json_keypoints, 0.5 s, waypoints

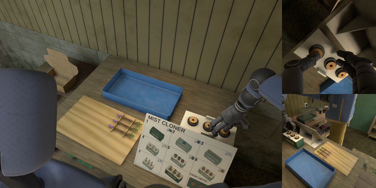R 591 -501 188, 0 20 -98, -50 85 17, 49, tips 0 -38 178, 15 33 178, -15 34 178. Base. Camera -39 -230 1068, 67 13 -74, 18 -98 -1
{"arm": {"points": [591.6, -524.9, 305.4, 608.9, -530.1, 181.9, 574.0, -471.6, 193.9], "thumb": [0.0, -38.2, 177.8], "index": [15.2, 33.4, 177.6], "middle": [-15.2, 33.6, 177.6]}, "base": [0.0, 0.0, 0.000]}

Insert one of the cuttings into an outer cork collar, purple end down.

{"arm": {"points": [596.9, -519.2, 330.0, 611.0, -519.4, 207.4, 582.0, -470.8, 217.5], "thumb": [0.0, -27.7, 176.6], "index": [15.2, 26.4, 177.6], "middle": [-15.2, 26.6, 177.6]}}
